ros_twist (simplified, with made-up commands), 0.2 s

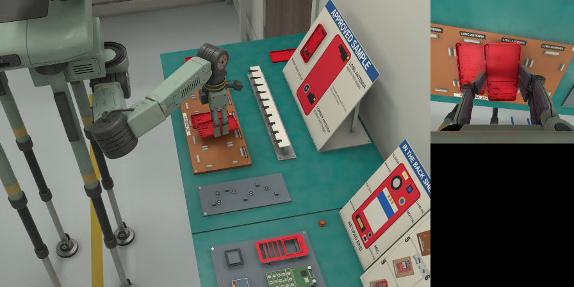R 531 -134 56, 0 0 -100, 13 -99 0, 64. Base. Camera 366 -1396 1203, 9 71 -70, 98 -17 -5

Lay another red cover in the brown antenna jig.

twist: {linear: {x: -0.043, y: -0.058, z: -0.051}, angular: {x: 0.00, y: 0.03, z: -0.52}}
gripper: {position: 0.054}
cmd_vel: {linear: {x: 0.000, y: 0.000}, angular: {z: 0.00}}
